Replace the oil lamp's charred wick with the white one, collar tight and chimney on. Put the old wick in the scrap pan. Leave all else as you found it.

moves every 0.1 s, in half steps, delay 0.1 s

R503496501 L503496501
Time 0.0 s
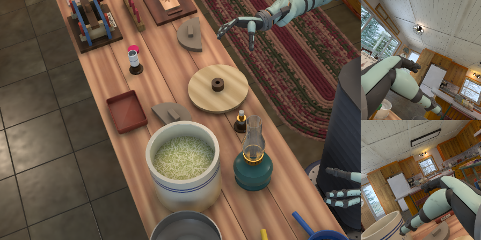C553 R510772519462512408411469533081t513490603i518589604m503590605e601795597 L554756389403498523520542589081t513510603i518411604m503411605e667778370

B499496504
B498487515
B497474529
B496461543
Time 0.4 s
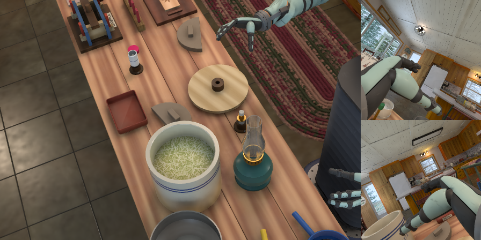C553 R509771517466513407410468528081t513490603i518589604m503590605e595795601 L559756389402498519516541590081t513510603i518411604m503411605e671778378

R497502514 B495451554
B494444562
B494440566
B495439567
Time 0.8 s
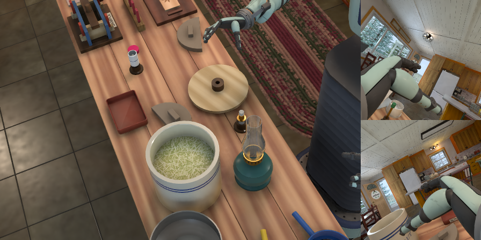C553 R498772518484512402406469512081t513490603i518589604m503590605e568795615 L571755401400498501500542591081t513510603i518411604m503411605e684778409

B495441565
B495447560
B495454551
B495465538
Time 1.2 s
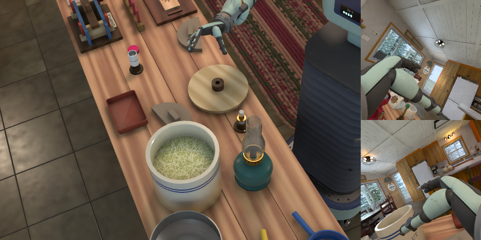C553 R487772511502513401405469494081t513490603i518589604m503590605e540794623 L580757410402498482483541590081t513510603i518411604m503411605e692778441

B496477525
B498490511
hold
hold
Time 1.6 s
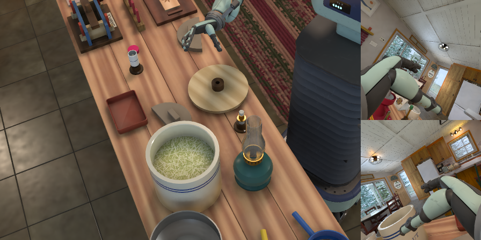C553 R486771513507512401406469490081t513490603i518589604m503590605e533794625 L584755417403498478479542588081t513510603i518411604m503411605e693778451

hold
hold
hold
hold
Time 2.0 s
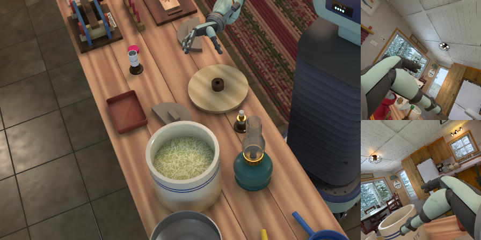C553 R486772513507512401406469490081t513490603i518589604m503590605e534794626 L583755416403498478479541589081t513510603i518411604m503411605e692778450

hold
hold
Le498508505
Le492532520
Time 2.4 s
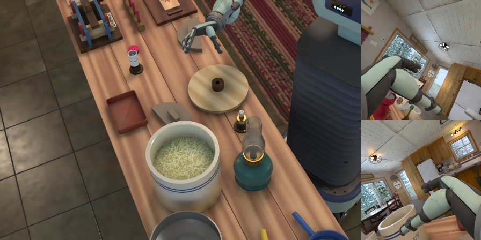C553 R486771512507512401406469490081t513490603i518589604m503590605e534794626 L584756415403498478479541589081t513510603i518411604m503411605e692779451

Le487550533
Rt500501500i500499500m500499500 L498496507t500499500i500501500m500501500e483552534
R503500501504498500500t500505501i500495501m500495500 L493496509501500497500t500495501i500505501m500505500e482530515
R506502498511496500500t500504501i500495501 L481498513505500492500t500496501i500505501e482502485
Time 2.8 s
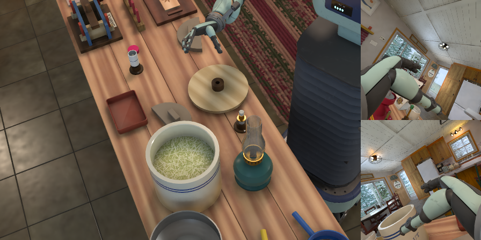C553 R486771512507514401406469489081t513491604i518587605m503588605e533793626 L583755416403499478479541589081t513509604i518413605m503412605e689789457

R507504495515494501500t500507501i500494501m500495500 L472498517508498488500t500493501i500506501m500505500e478488465
R506504493517492500500i500496500m500495500 L467498521508498488500i500504500m500505500
R509504495517492500500t500507501i500496501m500498500 L465498522508498486500t500492501i500504501m500502500
R511504494519492499500t500499500i500501500 L465498522510498486500t500501500i500499500e432560517
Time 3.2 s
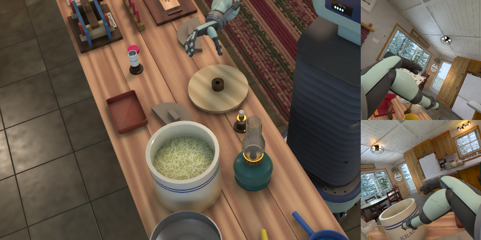C553 R488773510512526404407470480071t513498605i518581606m503582605e524785629 L576756419403509476481537591070t513501605i518419606m503418605e682787449

R509504495517492500500t500504500i500497500m500498500 L469496520510498486500t500496500i500503500m500502500e379634594
R507506497515494501500t500515501i500490501m500494500 L473496519508498488500t500486501i500510501m500506500e337638642
R506506498515494499500t501525500i500483501m500491500 L475500518505500490500t501476500i500516501m500509500e315596661
R506506498513494500500t500495499i500503499m500501500 L475502518505500490500t500505499i500497499m500499500e351542616
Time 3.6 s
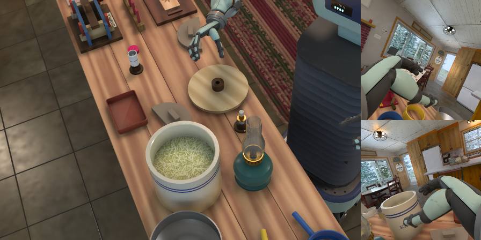C553 R490774508517538409408474471051t513511606i518572607m503577605e516776629 L571756422405520477484532593052t513490606i518428607m504423605e649814477

R506506498513494500500m500503500 L475502518507500489500e403506555
R509504495513494501500 L476500515507500489500m500495500e427494527
R509504495513494501500t500493499 L478498517507498489500e438492517
R507504497513494500500m500501500 L477500519507498489500
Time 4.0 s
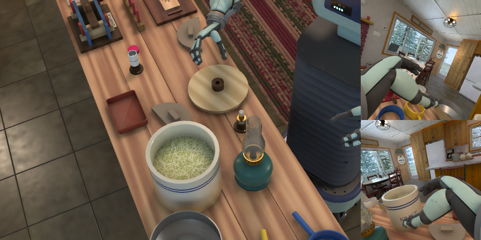C553 R492776506521547414409477465068t513499604i518580605m503580605e509769628 L565757425407528477486529595069t513501604i518420605m503419605e630814489

R507508495517492500500 L468498523508500486500e475490467
R518516485532486501500 L442500534516498475500e461476425
R525526476547480500500 L415504547525496463500e439454393
R521528475549480499500 L404506551530496459500e424432383
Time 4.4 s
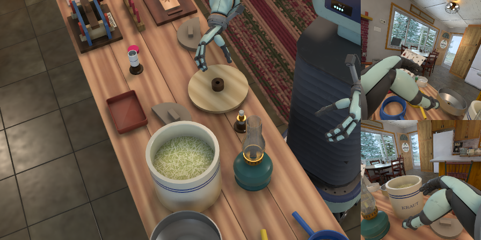C553 R497780502529565430414487451069t513498604i518580605m503581605e497754620 L553758432414547480489519597070t513502604i518420605m503419605e619808476

R516524481541484502500 L408506551530496459500e423418392
R513518489530488501500 L419502552525498463500e430414411
R509510496519490499500 L437498547520498469500e444422436
R505502502 L458496535516498479500
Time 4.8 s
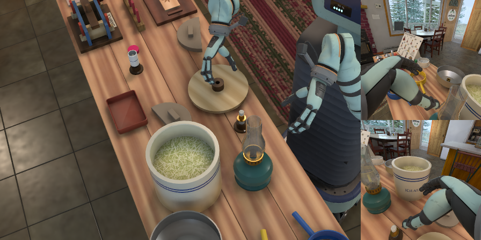C553 R500785498535580451419500441069t513498604i518580605m503581605e489746610 L535760442431572489489504599070t513502604i518420605m503419605e603791458

L475496524510500488500e471480509
R500500506 L492496518506502493500e487498511
hold
hold
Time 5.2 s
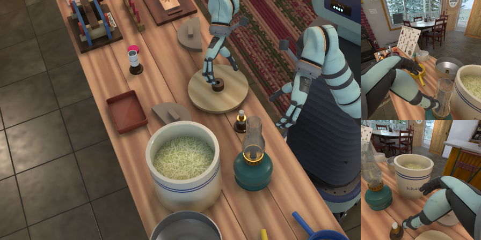C553 R500785498536580452419500441070t513498604i518580605m503581605e489747609 L531761444435576493489500599070t513502604i518420605m503419605e597789462

hold
L498502507499502498500t500496500i500505500m500503500
L489510504499506498500t500494500i500506500m500505500e525488452
L477524500500510500500t500494500i500506500m500505500e528496462
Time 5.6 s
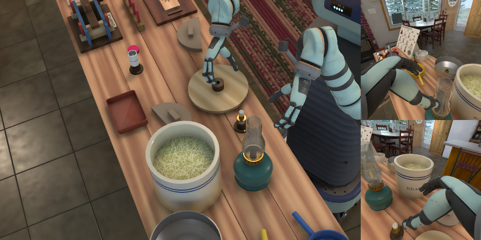C553 R500785498536580452419500441070t513498604i518580605m503581605e489747609 L530763444436576494491500600064t513499604i518424605m504422605e599787458

L468532499500514500500t500495500i500504500m500505500e521512494
L463536503500512500500t500495500i500504500m500501500e513520512
L465534504501508502500t500487500i500509500m500504500e511518511
L474528505t500499500i500500501m500502500e509510501
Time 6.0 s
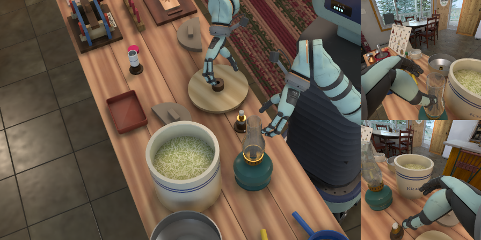C553 R500785498536580452419500441070t513498604i518580605m503581605e489747609 L522771443435576499499500600052t513492604i518430605m504426605e602789457

L481520505i500498500e508502493
L488512502500500500500e508500493
L495506504t500503500e508500493
L500502504i500499500
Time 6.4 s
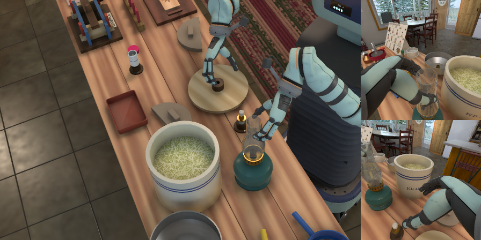C553 R500785498536580452419500441070t513498604i518580605m503581605e489747609 L519774443435576500500500600053t513493604i518428605m504427605e603788455

hold
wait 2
Lt500495500i500505500m500505500
hold
Lt500495500i500505500m500505500
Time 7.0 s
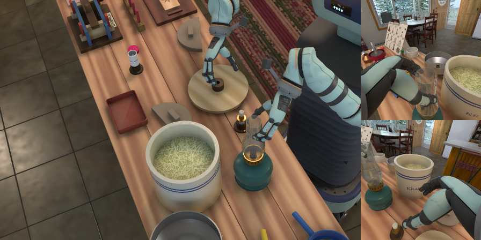C553 R500785498536580452419500441070t513498604i518580605m503581605e489747609 L519775443435576500500500600050t513492605i518430605m504429605e603788455

Lt500495500i500505500m500505500
Li500505500m500505500
Lt500496500i500505500m500505500
Lt500496500i500501500m500505500
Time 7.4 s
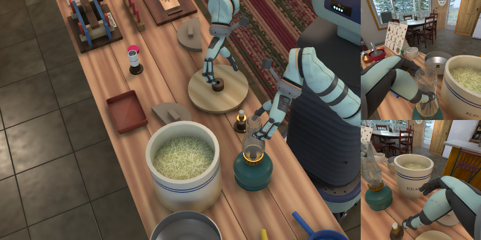C553 R500785498536580452419500441070t513498604i518580605m503581605e489747609 L519775443435576500500500600040t513487605i518435605m504436605e603788455

Lt500501500i500499500m500505500
Lt500498500i500502500m500501500
Lt500494499i500505499m500501499
Lt500488498i500508499m500502499
Lm500503499
L500492504t501488498i500508499m500505499
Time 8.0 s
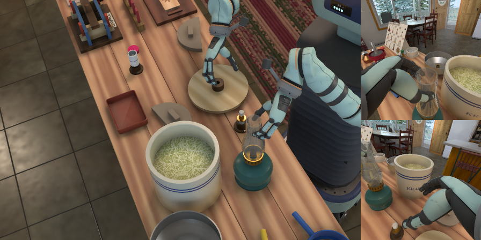C553 R500785498536580452419500441070t513498604i518580605m503581605e489747609 L519775443435576500500500600037t513486604i518436605m504437605e603788455

L500484506e501488487
R500500500503502501500 L502470506e500472470
R505502485506506504500 L503452503e494460466
R514502463511512507500 L508444493
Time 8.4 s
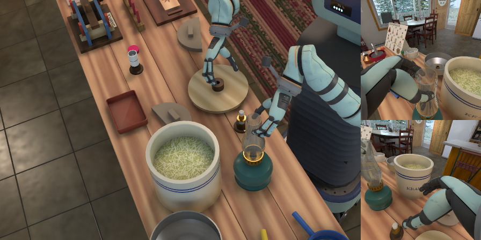C553 R500785497534581453419501442070t513498604i518580605m503581605e487749606 L519770444435576500500500600036t512486604i518436605m504438605e602781449

R522504438517518511500 L516446481e501480480
R528508421523522515500 L531458458e519498482
R530510414525524516500 L548474435499502498500
R531510412527524515500 L559484423
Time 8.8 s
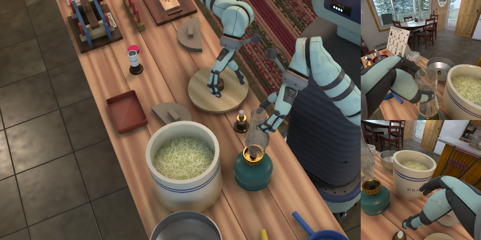C553 R505787482522590461411502454070t513498604i518580605m503581605e483760574 L523761436435576500500500600036t513486604i518437605m504438605e605777443

R533512411528524513500 L563492419
R532512413528524513500 L562498419500502500500
R528514415528524511500 L557502423
R527516417527524509500 L547504438
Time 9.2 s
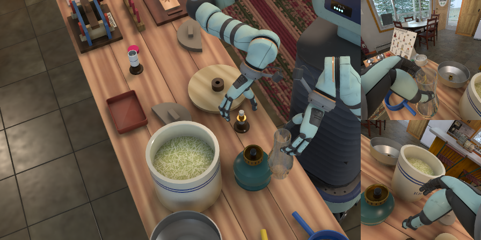C553 R512791462507598480404501471070t513498604i518580605m503581605e491757538 L537760416436577502502499600036t513486604i518437605m504438605e617781439

R526518422526524507500 L531504458
R523516436521520505500 L518502478
R515510460514514503500
R506504483507508502500
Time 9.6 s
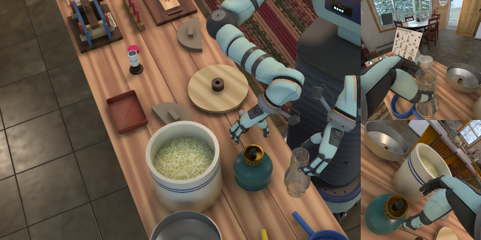C553 R517795445500600498401500486070t513498604i518580605m503581605e505752518 L543762407436577502502499600036t513486604i518437605m504438605e620783439

R502500499
hold
R501498508
hold
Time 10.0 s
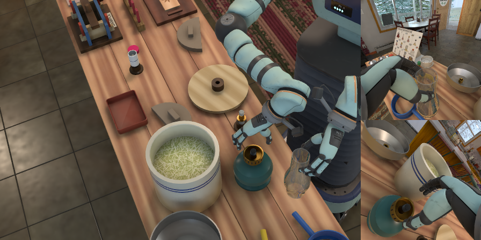C553 R517795443500600500401500489070t513498604i518580605m503581605e507752516 L543762408436577502502500600036t513486604i518437605m504438605e620783439

hold
hold
L501494508
Lt502489499i499508499
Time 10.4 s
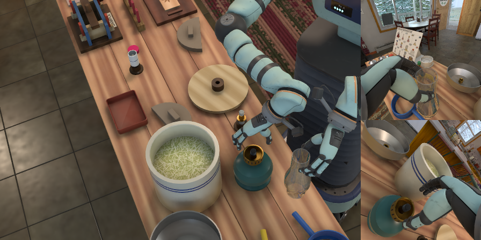C553 R517796443500600500401500489070t513498604i518580605m503581605e507752516 L543762407436577502502499600036t513486604i518437605m504438605e620783439

hold
L502494506
hold
Rt500502500i500498500m500499500
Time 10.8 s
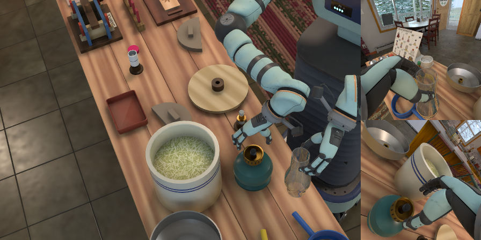C553 R517796443500600500401500489070t513498604i518580605m503581605e507752516 L543761408436577502502499600036t513486605i517437605m503439605e620783438

R502504506t500504501i500497501
R500514506t500501500i500499500
R501528508m500499500
R501542508m500499500
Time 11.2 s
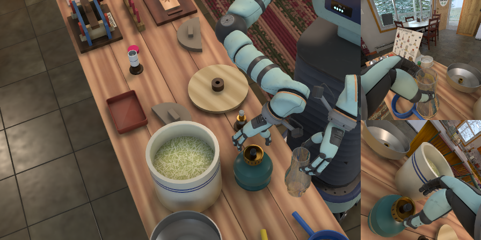C553 R517798443500600500401500489066t513501605i518578605m503580605e507755517 L543761408436577502502499600036t513486605i517437605m503439605e620783438

R502542506
R502536506
R501524508
R501512508
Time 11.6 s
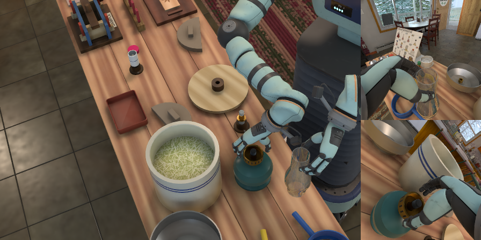C553 R517807443500600500401500489067t513500604i518579605m503579605e509760517 L543761408436577502502499600036t513486605i517437605m503439605e620783438

R503504507
hold
hold
R500496506t500501500i500498500m500499500
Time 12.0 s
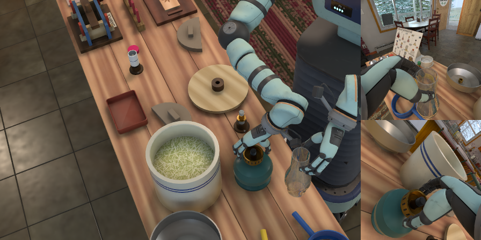C553 R517809443500600500401500489067t513500604i518579605m503579605e509760517 L543761408436577502502499600036t513486605i517437605m503439605e620783438

Rt500505500i500494500m500495500
Rt500505500i500494500
Rt500505500i500494500m500495500
Rt500505500i500494500m500495500 Lt500488498i500507499m500503499
Rt500505500i500494500m500495500
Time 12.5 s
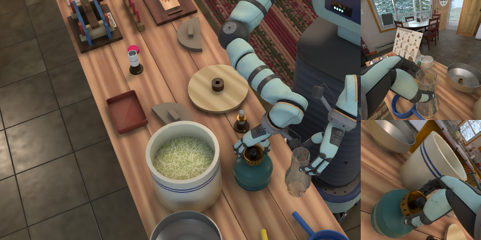C553 R517809443500600500401500489056t513505604i518572605m504574605e509760517 L543761408436577502502499600036t513486605i517437605m503439605e620783438

Rt499500500i500499500m500495500
Rm500495500
Rt500509500i500494500m500498500
Rt501521498i500486499m500495499
Rt502532494i499480497m500491498
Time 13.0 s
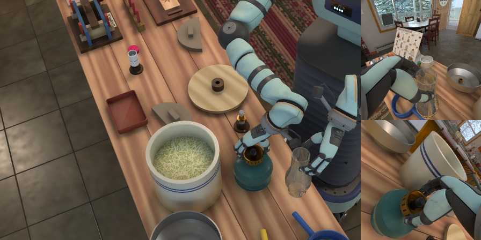C553 R517809443500600500401500489051t513507605i518570605m503570606e509760517 L543761408436577502502499600036t512486605i517437606m503438605e620783438

R502500506500496500500t502531494i499479497m500490498
R502502506500490500500t503532493i499478496m500489497
R500504506500480500500
R500506506500470500500m501489498
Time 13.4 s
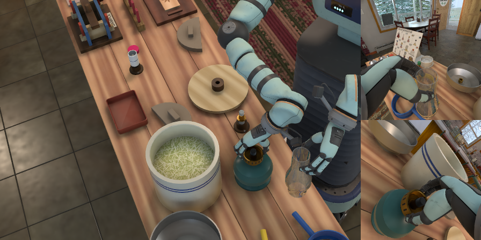C553 R517809443500600500402500481049t513508605i517570605m503569605e508761519 L543761408436577502502499600036t512486605i517437606m503438605e620783438

R500506506500454500500
R500506504502438499500
R500506504500436500500
R501506504499444498500
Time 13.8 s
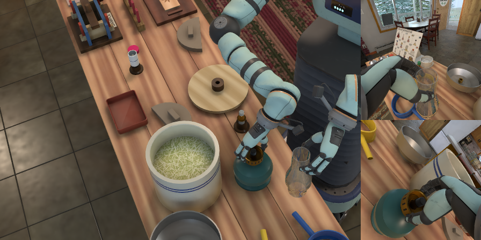C553 R517809443499600500418500443049t513508605i517570605m503569605e501761526 L543761408436577502502499600036t512486605i517437606m503438605e620783438

R501506504501432497500
R501506504500410500500
R500504506500398500500
R500504506499392498500
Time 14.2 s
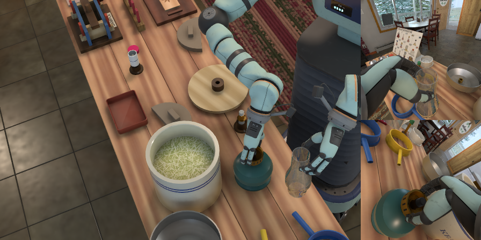C553 R517809443499600501467501406049t513508604i517570605m503570605e493760536 L543761408436577502502499600036t512486605i517437606m503438605e620783438

R500504506499392498500 Lt502488498
R500504506499394498500
R500504506499394498500
R500502506499394498500
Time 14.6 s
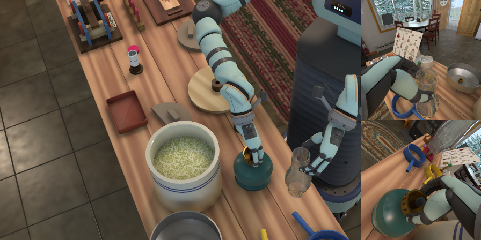C553 R517809443499600501546501411049t513508604i517570605m503570605e492759537 L543761408436577502502499600036t513486605i517437606m503438605e621783438

R500502506499410498500
R500502506499436498500t501531493
R503502507500462500500
hold
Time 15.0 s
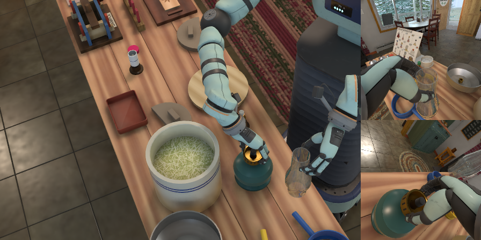C553 R517809443500600500583500445049t513508604i517570605m503569605e497760530 L543761408436577502502499600036t513486605i517437606m503438605e620783438

hold
hold
R500500506500502500500t502528494i500480497m501490498
R500498506500504500500t501513499i500491499m500495499
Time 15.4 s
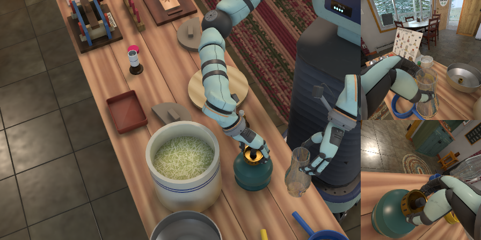C553 R517808443500600500584500445049t512508604i518570605m503570605e497760529 L543761408436577502502499600036t513486605i517437606m503438605e620783438

R500496506t500499500i499500500m500501500
R500496506498504501500i499501500
R500496506498522501500t500499500i500502500m500502500
R498496505500544500500t500499500i500502500m500502500
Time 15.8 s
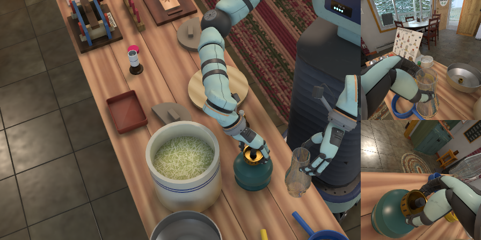C553 R517808443500600500579500438054t512505604i517572605m503572605e496760532 L543761408436577502502499600036t513486605i517437606m503438605e620783438

R498496505500572500500t501497500i500504500m500504500
R500498504500596500500t501492500i500509500m500509500
R501498504498606501500t501494500i500508500m500507500
R502498506498608501500t500497500i500503500m500503500
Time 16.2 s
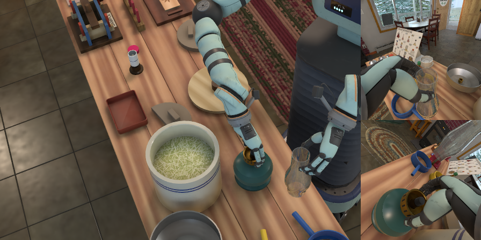C553 R517808443499600501524501403068t512500604i518581605m503579605e490755538 L543761408436577502502499600036t513486605i517437606m503438605e621783438

R501498504500608500500i500498500
R501500502499608498500t500501500
R499500503498608501500
R500498504499610503500
